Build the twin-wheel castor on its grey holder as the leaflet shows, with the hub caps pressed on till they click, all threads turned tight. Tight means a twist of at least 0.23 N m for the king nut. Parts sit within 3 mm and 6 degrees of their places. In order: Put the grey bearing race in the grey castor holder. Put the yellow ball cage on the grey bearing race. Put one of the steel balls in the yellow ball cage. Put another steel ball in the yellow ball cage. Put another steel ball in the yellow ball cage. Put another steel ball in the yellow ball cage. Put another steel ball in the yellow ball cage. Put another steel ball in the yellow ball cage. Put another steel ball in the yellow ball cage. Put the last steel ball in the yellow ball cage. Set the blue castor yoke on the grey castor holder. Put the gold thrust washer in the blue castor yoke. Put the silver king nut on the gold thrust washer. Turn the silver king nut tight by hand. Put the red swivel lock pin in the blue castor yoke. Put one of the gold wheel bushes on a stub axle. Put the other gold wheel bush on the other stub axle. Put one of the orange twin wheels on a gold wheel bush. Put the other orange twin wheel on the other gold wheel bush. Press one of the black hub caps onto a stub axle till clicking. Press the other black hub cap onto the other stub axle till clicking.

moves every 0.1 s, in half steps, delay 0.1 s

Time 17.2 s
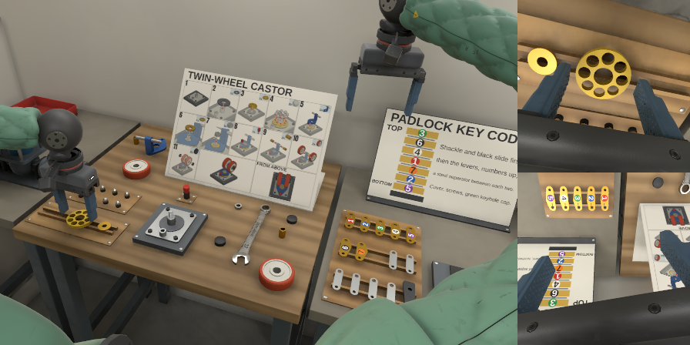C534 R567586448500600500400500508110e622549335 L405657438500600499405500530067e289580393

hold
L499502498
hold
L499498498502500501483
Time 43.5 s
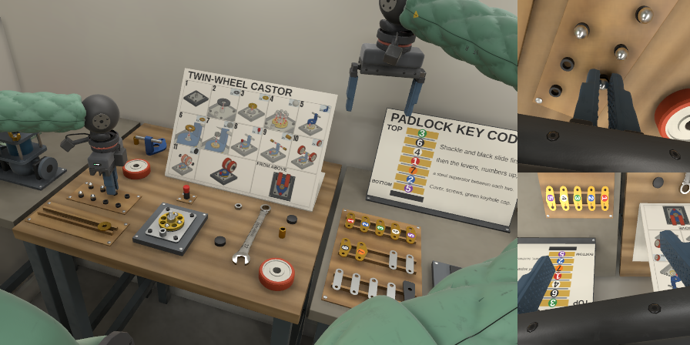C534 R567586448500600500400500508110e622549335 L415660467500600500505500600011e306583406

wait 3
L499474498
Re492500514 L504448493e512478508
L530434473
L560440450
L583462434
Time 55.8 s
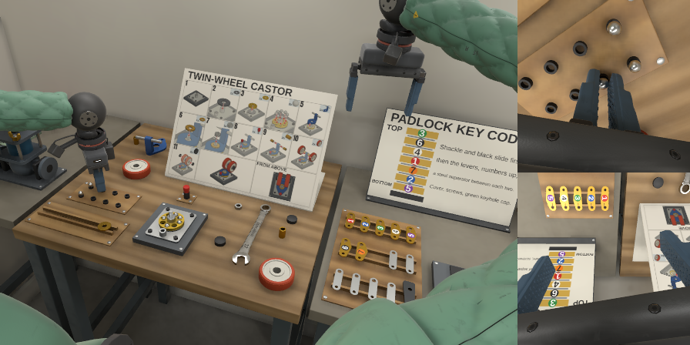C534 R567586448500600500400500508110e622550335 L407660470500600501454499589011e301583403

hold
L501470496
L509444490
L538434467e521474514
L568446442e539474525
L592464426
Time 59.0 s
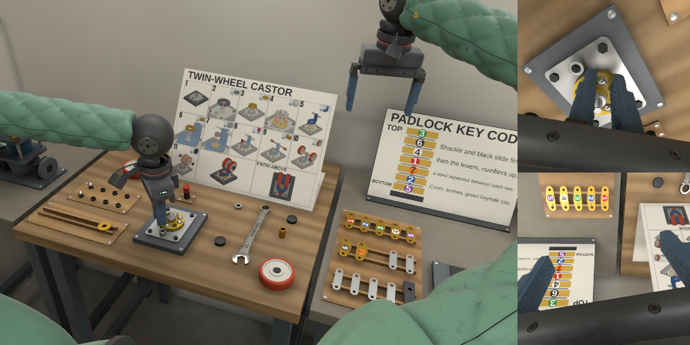C534 R567586448500600500400500508110e621549335 L453654434500600500454500589016e328579418

L417472537500474500500e435490471
L385494555501464498504e416500458
L373506560501460498500e413508455
L375512558500460500500e425516456
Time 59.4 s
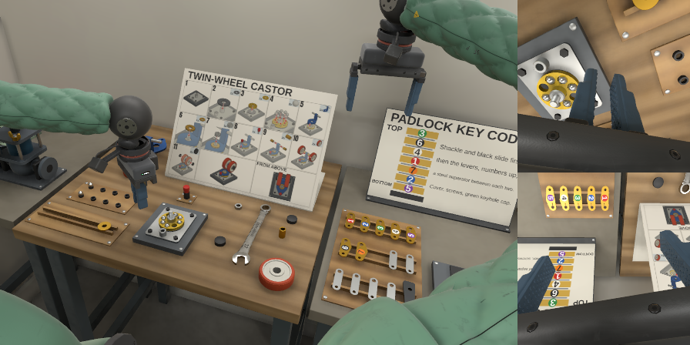C534 R567586448500600500400500507110e621549335 L438648442500600500439500580020e315576411

L377508559499460502500e430506455
Re496510513 L380516555499462502500e439514458
L380510557502462501500e440514456
L397514550502466501500e457510467
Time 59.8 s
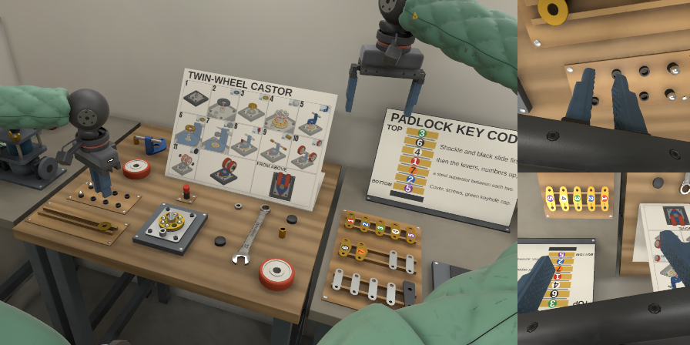C534 R567587448500600500400500508110e622551335 L412651454500600500419501559020e299578401

L424526533500476500500
L457518519500484500500
L483508508
hold
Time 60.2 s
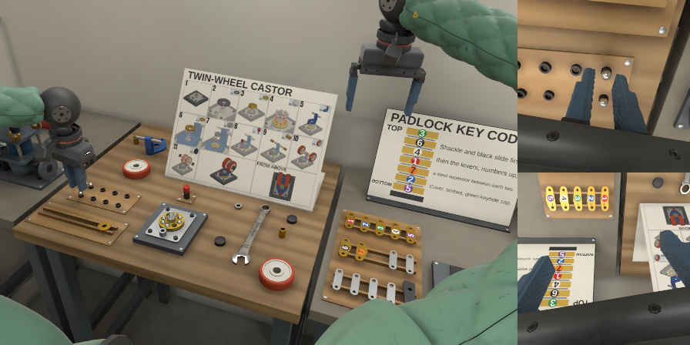C534 R567586448500600500400500508110e622550335 L396655462501600500410501543020e290580394

hold
hold
hold
L499498498
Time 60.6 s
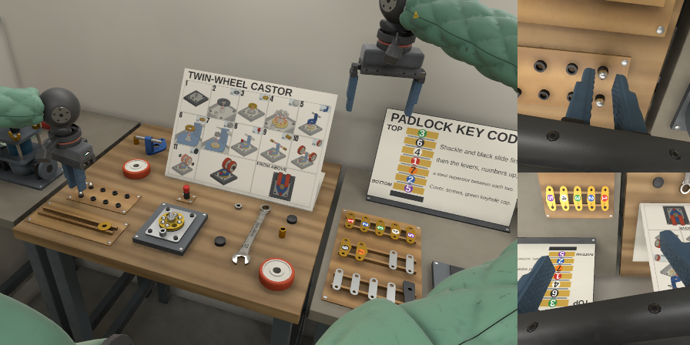C534 R567586448500600500400500508110e622550335 L396655462500600500409500542020e290580394

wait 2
L499510496
L499520496
L499524498
L498516499
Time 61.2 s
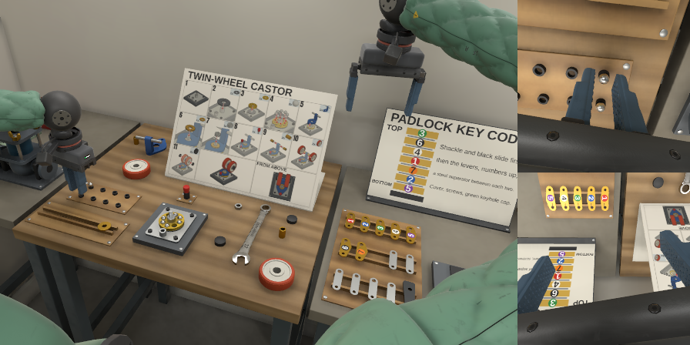C534 R567586448500600500400500508110e622550335 L396658462500600500409500542020e290581394

L499510498
hold
hold
L499496498500500500489
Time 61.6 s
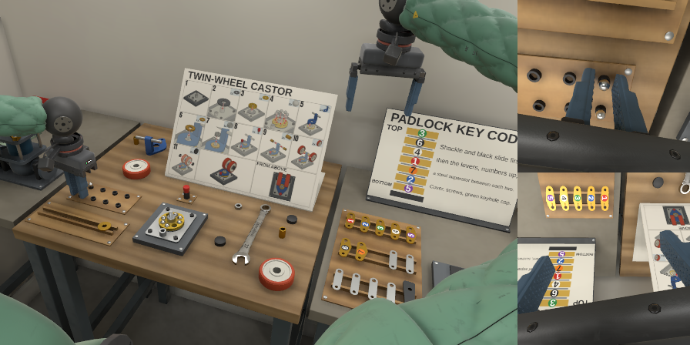C534 R567586448500600500400500508110e622550335 L396660462500600500409500542020e291583394

hold
hold
hold
hold
hold
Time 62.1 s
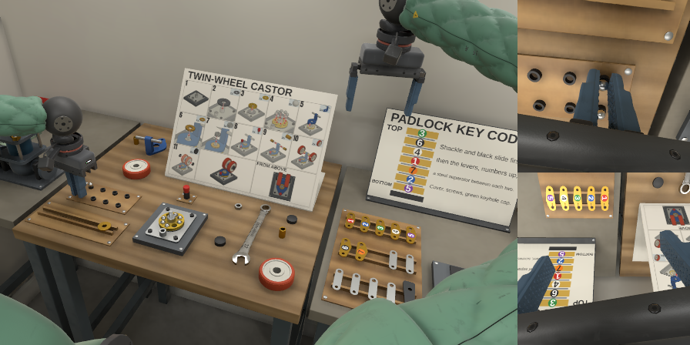C534 R567586448500600500400500508110e622550335 L396660462500600500409500542011e291583394

L501468496500496500500
L510438493500490500500e512478510
L541424480500482500500e527470522
L575430463500474500500e544470535
L600458449500472500500e560486546
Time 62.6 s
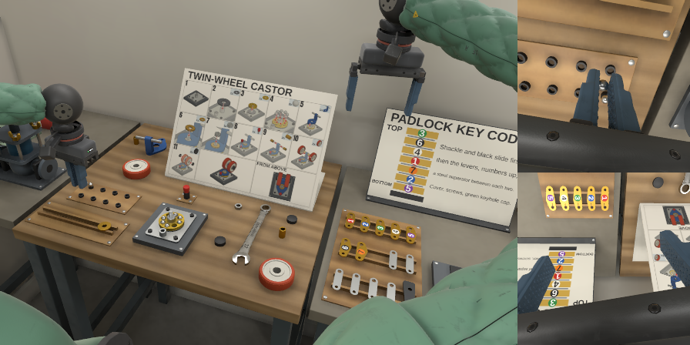C534 R567586448500600500400500508110e622550335 L400650460500600500407500535011e292578396

L611478446500470500500e574496554
L618494442500470500500e585504559
L618496442500470500500e591504559
L617500440498470499500e594506556
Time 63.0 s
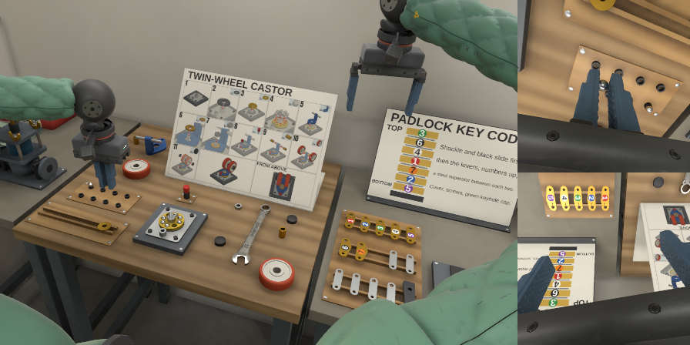C534 R567586448500600500400500508110e622549335 L419645451500600500402500518011e305575405

L617498440500470500500e599504553
L614500441501470498500e602508550
Re494498515 L612506442501470498500e604512544
L583524457501476498500e580520533
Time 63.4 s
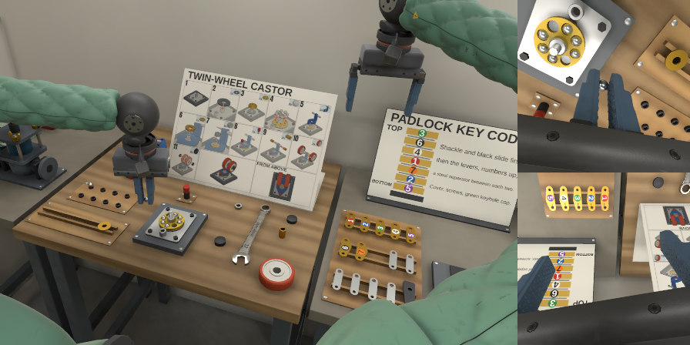C534 R567586448500600500400500508110e622549335 L448645438499600500400499493011e324575416

L552542471500482500500
L522534490501488498500
L506534493
L498516499
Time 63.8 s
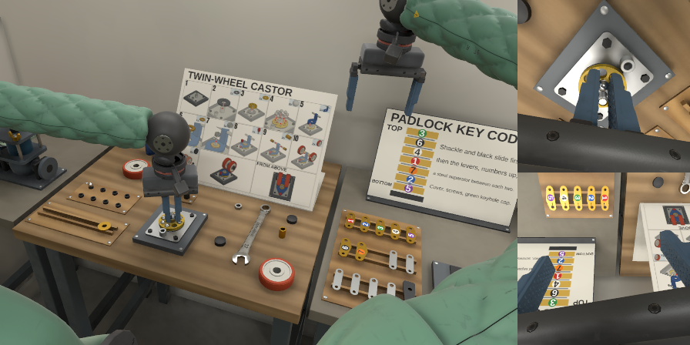C534 R567586448500600500400500507110e622549335 L461651432499600500402499480011e336578421

hold
hold
L499498498500500500505
hold
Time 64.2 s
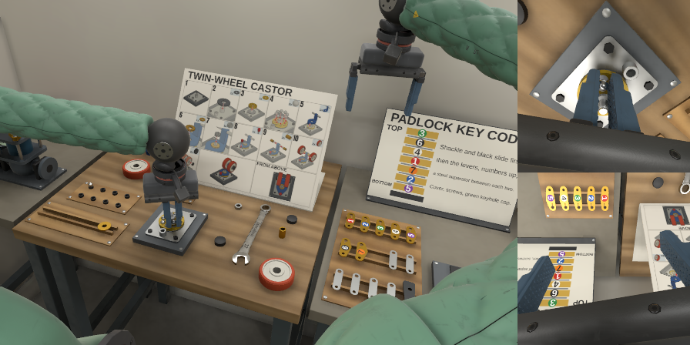C534 R567586448500600500400500508110e622549335 L461655431500600500402500478011e337580421

hold
hold
L497492497
L496470499
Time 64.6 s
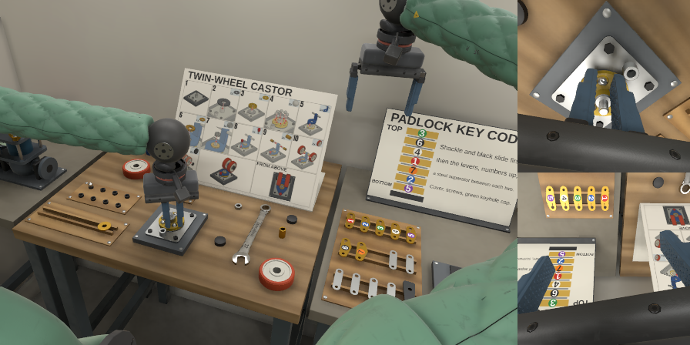C534 R567586448500600500400500508110e622549335 L461655431500600500402500478016e337580421

L490448506
L459446526
L424458549500500500504e446480478
L398476565
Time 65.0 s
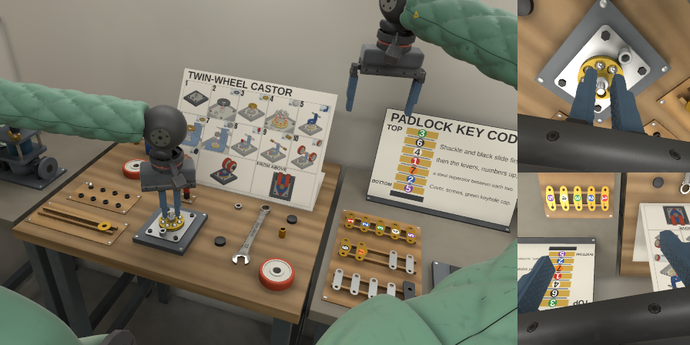C534 R567586448500600500400500507110e622549335 L458647434500600500402500478016e333577419

L398492567
L397500569
L397502569e440506469
Re494500513 L397502569e446504472
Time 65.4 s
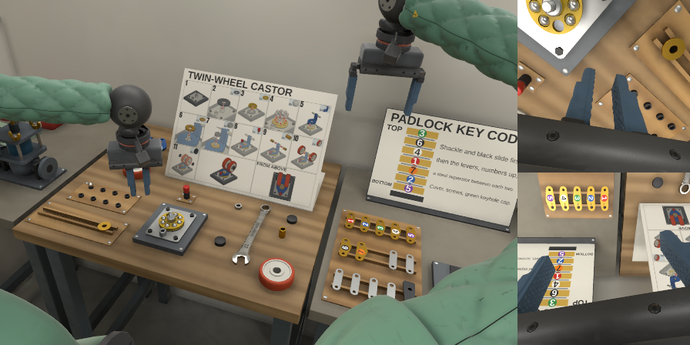C534 R567586448500600500400500508110e622549335 L440644446500600500402500478020e317576412

L395502568e452510472
L398502567e456510473
L398512565e461512475
L408524561e474516482
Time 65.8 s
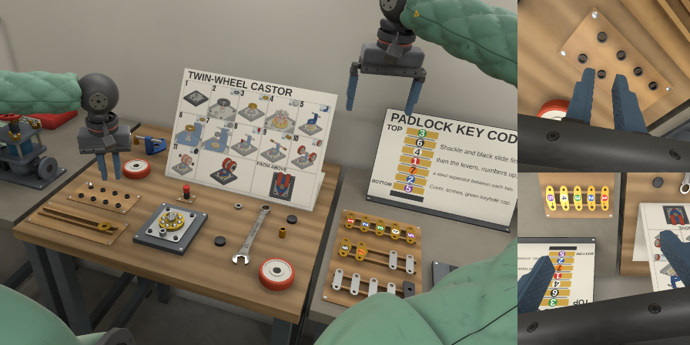C534 R567586448500600500400500508110e622548335 L416645462500600500402500478020e304576404

L423536553
L447540533
L476536512
L493518502
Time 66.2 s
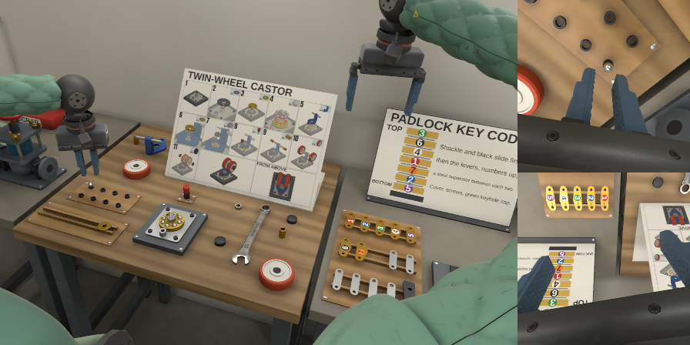C534 R567586448500600500400500508110e622549335 L400653473500600500402500478020e298579400

hold
hold
hold
L497510497
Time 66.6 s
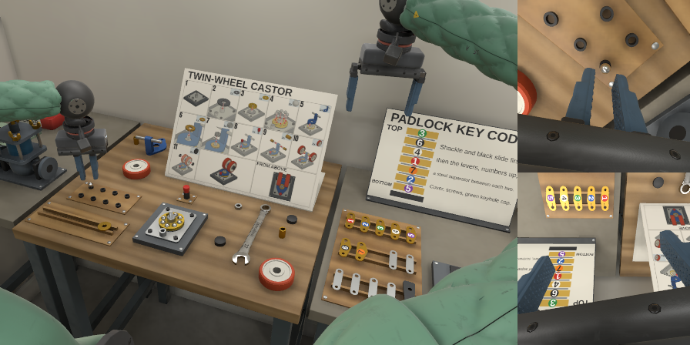C534 R567586448500600500400500508110e622549335 L399655474500600500402500478020e298581400

L497520497
L499524498
L501518498
L499508498
